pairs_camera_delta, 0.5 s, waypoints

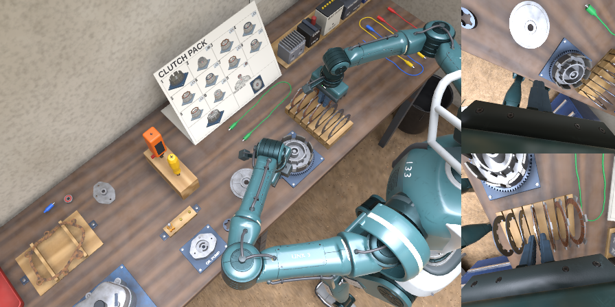R 301 -170 1407, 2 43 90, -67 -66 33, 10. L 142 61 1277, 20 31 93, 46 -87 19, 0. Base. Camera 1328, -4 -43 -90

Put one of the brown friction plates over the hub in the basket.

R: position x=+0 y=-5 z=-10 grip=-10 | L: grip=+1
